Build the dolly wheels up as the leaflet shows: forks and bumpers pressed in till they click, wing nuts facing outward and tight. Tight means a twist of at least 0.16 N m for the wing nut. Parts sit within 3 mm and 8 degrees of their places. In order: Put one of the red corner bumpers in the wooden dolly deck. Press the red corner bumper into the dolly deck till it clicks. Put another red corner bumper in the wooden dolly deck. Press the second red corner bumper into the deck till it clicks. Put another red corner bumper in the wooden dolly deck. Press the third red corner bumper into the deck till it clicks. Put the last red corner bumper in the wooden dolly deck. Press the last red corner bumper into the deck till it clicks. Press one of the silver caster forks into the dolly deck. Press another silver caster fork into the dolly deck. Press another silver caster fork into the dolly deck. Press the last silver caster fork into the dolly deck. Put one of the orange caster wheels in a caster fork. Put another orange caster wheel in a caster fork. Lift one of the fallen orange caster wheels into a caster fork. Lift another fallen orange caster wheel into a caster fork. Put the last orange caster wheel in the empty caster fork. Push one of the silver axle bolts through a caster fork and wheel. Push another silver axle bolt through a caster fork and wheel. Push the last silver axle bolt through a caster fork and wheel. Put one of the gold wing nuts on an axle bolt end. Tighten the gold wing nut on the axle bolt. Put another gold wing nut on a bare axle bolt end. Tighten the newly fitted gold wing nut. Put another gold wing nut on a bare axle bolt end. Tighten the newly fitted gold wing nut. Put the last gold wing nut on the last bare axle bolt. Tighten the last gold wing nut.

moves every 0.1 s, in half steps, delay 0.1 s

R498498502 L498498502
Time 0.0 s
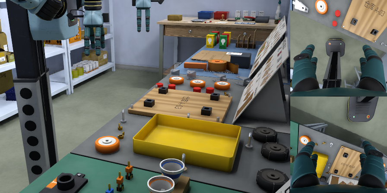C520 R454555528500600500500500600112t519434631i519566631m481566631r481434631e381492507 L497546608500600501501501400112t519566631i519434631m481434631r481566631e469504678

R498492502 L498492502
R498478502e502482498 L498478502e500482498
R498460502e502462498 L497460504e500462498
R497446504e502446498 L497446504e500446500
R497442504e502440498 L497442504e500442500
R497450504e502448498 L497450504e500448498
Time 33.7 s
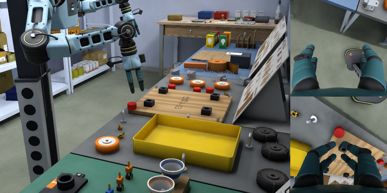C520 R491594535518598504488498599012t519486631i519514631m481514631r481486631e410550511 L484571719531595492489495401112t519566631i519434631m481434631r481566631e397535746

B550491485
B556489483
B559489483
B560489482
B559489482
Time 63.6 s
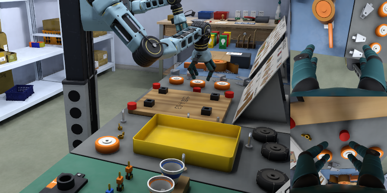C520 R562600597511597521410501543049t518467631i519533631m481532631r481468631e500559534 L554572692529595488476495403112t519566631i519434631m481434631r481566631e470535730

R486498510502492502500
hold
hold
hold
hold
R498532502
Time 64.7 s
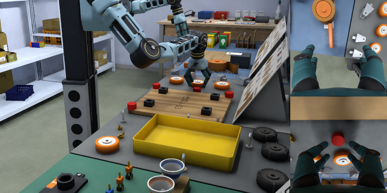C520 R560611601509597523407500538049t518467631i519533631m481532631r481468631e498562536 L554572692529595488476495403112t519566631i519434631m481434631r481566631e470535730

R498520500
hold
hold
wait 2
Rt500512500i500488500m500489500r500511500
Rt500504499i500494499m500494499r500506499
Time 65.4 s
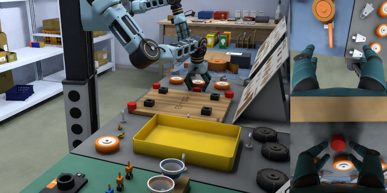C520 R560615601509597523407500538049t518468631i519532631m481532631r481468631e498562537 L554572692529595488476495403112t519566631i519434631m481434631r481566631e470535730

Rt500504500i500496500m500496500r500504500
Rt500505500i500494500m500495500r500505500
Rt500505500i500495500
Rt500505500
Rt500503499i500494499m500495499r500505499
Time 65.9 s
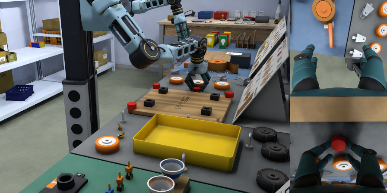C520 R560615601509597523407500538032t518476631i519524631m481524631r481477631e498562537 L554572692529595488476495403112t519566631i519434631m481434631r481566631e470535730

Rt500509497i500485495m500488496r500512496
Rt500514495i500477491m500480492r500520492
Rt500514495i500477491
R496494497t500516495i500476491m500486494r500514494
R496488497t500514496i500478493m500495499r500505499
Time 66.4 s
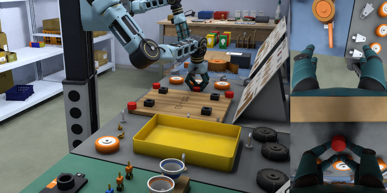C520 R560615601509597523407500538027t518478630i519522631m481507626r481493626e498562537 L554572692529595488476495403112t519566631i519434631m481434631r481566631e470535730

R498472498t500512497i500481494m500498500r500502500
R498456500t500510498i500484495m500501501r500499501
R498452500t500507498i500487496m500504501r500496501
Rt500506498i500490497m500507502r500493502
R498480498t500505499i500492498m500508503r500492503
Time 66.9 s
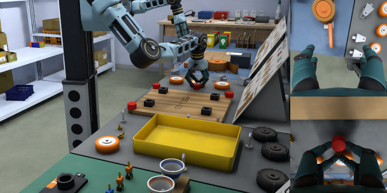C520 R559609601510597523407500538028t518478631i519522631m481508627r481492627e499561536 L554572692529595488476495403112t519566631i519434631m481434631r481566631e470535730

Rt500504500i500494499m500507503r500492503
Rt500506499i500490498m500502501r500498501
Rt500508498i500488497m500497499r500503499
Rt500507498i500489497m500498499r500503499
R499496480500502500500t500505499i500492498m500501500r500499500
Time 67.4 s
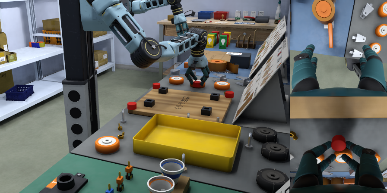C520 R560607601509597523407500538029t518478631i519523631m481514629r481487629e499561536 L554572692529595488476495403112t519566631i519434631m481434631r481566631e470535730

R500492445500506500500t500504499i500494498m500504501r500496501
R502486403500510500500t500503499i500495498m500505501r500495501
R504480367500514500500i500495499m500505501r500495501e465496422
R505476345500516500500t500505499i500492498m500501500r500499500
R505474333498518500500t500508498i500487497m500494499r500505499
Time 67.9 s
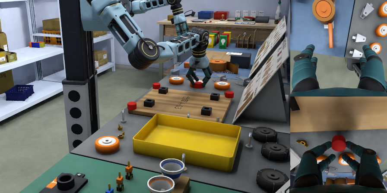C520 R560605587511597522410500543030t518477631i519524631m481518630r481483630e494561525 L554572692529595488476495403112t519566631i519434631m481434631r481566631e470535730

R505474329498518500500t500512497i500481494m500488496r500512496
R505474329498518502500t500514496i500478492m500485495r500514495
R505474329500518502500t500512496i500481494m500492497r500508497
R505474329500518502500t500508498i500486496m500501501r500499501
R505472329500518500500t500506498i500489497m500507502r500494502
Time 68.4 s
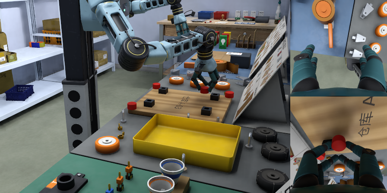C520 R562601557513597521415500552027t518479631i519522631m481507626r481493626e487556511 L554572692529595488476495403112t519566631i519434631m481434631r481566631e470535730

R505472329500518500500t500504499i500492498m500508503r500492503
R504472329500518500500t500503499i500493498m500508502r500492502
R504474329500518500500t500503499i500494498m500507502r500493502e474464458
R503476345498516500500i500495498
R503480373498512500500t500505499i500492498m500500501r500500501
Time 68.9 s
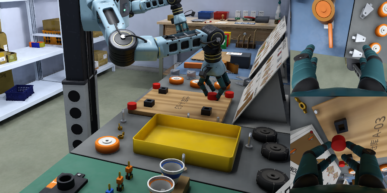C520 R563596524515597520422499562029t518477631i519523631m481515629r481485629e480548499 L554572692529595488476495403112t519566631i519434631m481434631r481566631e470535730

R501484411498508500500t500509498i500486496m500493498r500507498
R501490450t500513496i500480493m500487495r500513495
hold
Rt500509497i500484495m500496498r500504498
Rt500507498i500488497m500504502r500496502
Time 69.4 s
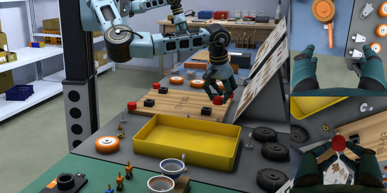C520 R564593507516597519425500566027t518479631i519522631m481508627r481492627e479545496 L554572692529595488476495403112t519566631i519434631m481434631r481566631e470535730

Rt500505499i500491498m500507503r500493503
Rt500504499i500493498m500508503r500492503
R498498500500502498500t500503499i500494498m500507502r500493502
Rt500502500i500495499m500506502r500494502
Rt500504499i500493498m500502500r500498500
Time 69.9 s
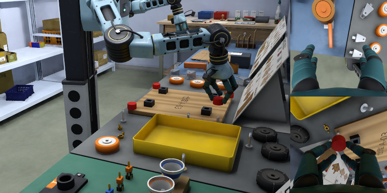C520 R564593507516597518425500567029t518478631i519523631m481514629r481486629e479545495 L554572692529595488476495403112t519566631i519434631m481434631r481566631e470535730

R496500499500500500500t500507498i500488497m500496499r500504499
Rt500511497i500484495m500491497r500509497
Ri500482494m500490496r500510496
R500516502m500493497r500507497
R504546503500500502500t500508498i500486496m500500499r500501500
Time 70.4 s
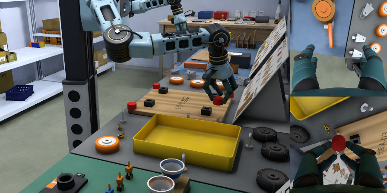C520 R564593506517597518426500567028t518478631i519522631m481510628r481490628e478545495 L554572692529595488476495403112t519566631i519434631m481434631r481566631e470535730

R505570505t500506498i500490497m500505502r500495502
R504576503498500502500t500504499i500492498m500508503r500492503
R502568502498500502500t500503499i500494498m500508503r500492502
R500556502i500494499r500494502
R498540502t500507499i500490498m500499500r500501500
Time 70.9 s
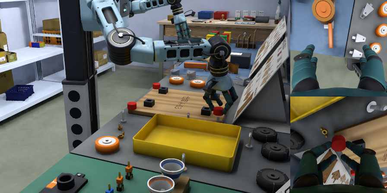C520 R565604507515597518426499567029t518478631i519522631m481514629r481486629e480548498 L554572692529595488476495403112t519566631i519434631m481434631r481566631e470535730

R498524500t500510498i500485496m500493498r500507498
Rt500514496i500479493m500487495r500513495
Rt500512496i500481493m500491496r500509496
Rt500509498i500486496m500499500r500501500
Rt500506498i500489497m500506502r500494502
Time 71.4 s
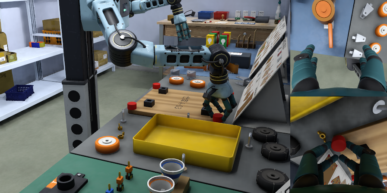C520 R565610507515597518426499567028t518478631i519523631m481507626r481493626e480549500 L554572692529595488476495403112t519566631i519434631m481434631r481566631e470535730

Rt500505499i500491498m500508503r500492503
Rt500503499i500496499m500503501r500497501
Rt500501500i500499500m500496499r500504499
Rt500498500i500502500m500497498r500503498
Rt500496500i500504500m500500499r500500499
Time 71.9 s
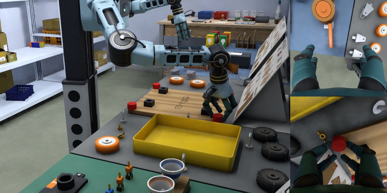C520 R565610507515597517426500567030t518477631i519524632m481512628r481488628e480549500 L554572692529595488476495403112t519566631i519434631m481434631r481566631e470535730

Rt500492499i500507499m500511501r500488501
Rt500493500m500515503r500485503
Rt500498500i500502500m500514503r500485503
Rm500510502
R498490502m500506501r500494501
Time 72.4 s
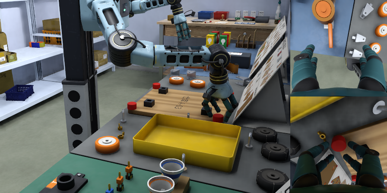C520 R565610507515597517426500567044t518470631i519530631m481522629r481478629e480549500 L554572692529595488476495403112t519566631i519434631m481434631r481566631e470535730

R498472502i500499500m500504501r500496501
R498466502
R498472500
hold
Rm500501500
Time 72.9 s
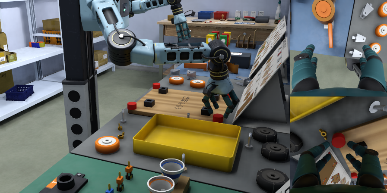C520 R565606507515597517426500567041t518471631i519529631m481528631r481472631e480548499 L554572692529595488476495403112t519566631i519434631m481434631r481566631e470535730

hold
hold
hold
R498498502
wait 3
R498500502t500506500i500494500m500494500r500506500
Rt500512500i500488500m500488500r500512500
Rt500512500i500488500m500488500r500512500
